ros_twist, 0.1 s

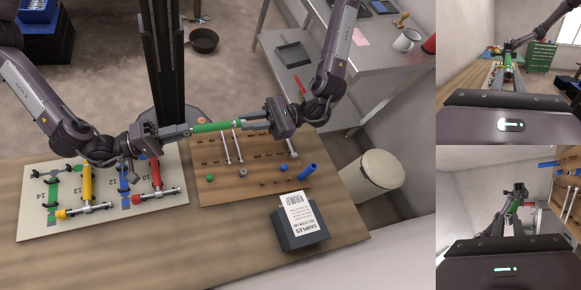R 440 1 1009, 0 98 21, 0 21 -98, 17. L 439 158 1007, 0 -100 1, -100 0 0, 19. Base. Camera 754 -50 1522, -44 21 -87, 23 97 11

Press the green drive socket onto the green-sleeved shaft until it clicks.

right_twist: {linear: {x: 0.000, y: 0.000, z: 0.000}, angular: {x: 0.00, y: 0.00, z: 0.00}}
right_gripper: {position: 0.000}
left_twist: {linear: {x: 0.002, y: -0.019, z: 0.001}, angular: {x: 0.00, y: 0.00, z: 0.00}}
left_gripper: {position: 0.000}
cmd_vel: {linear: {x: 0.000, y: 0.000}, angular: {z: 0.00}}
